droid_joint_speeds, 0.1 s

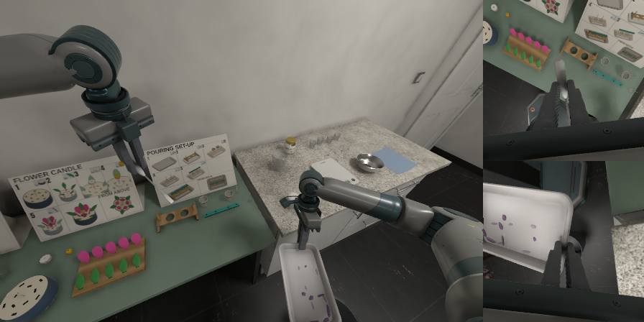R joints 45 50 -65 117 79 -100 -22, 398 -260 969, -34 3 -94, 94 -8 -34, 9. L joints 113 44 -90 124 103 -102 132, 497 231 1322, 13 16 -98, 79 -61 0, 15. Torso joints 901. Base. Head -6 41. Camera 139 -9 1634, 75 -7 -66, -10 -100 0

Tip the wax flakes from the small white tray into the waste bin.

[0.00, -0.01, 0.00, -0.01, 0.00, 0.00, 0.00, 1.00, 0.00, 0.00, 0.00, -0.01, -0.01, 0.00, -0.01, 1.00, 0.000, 0.018, 0.064, -0.38, 0.00, 0.00]
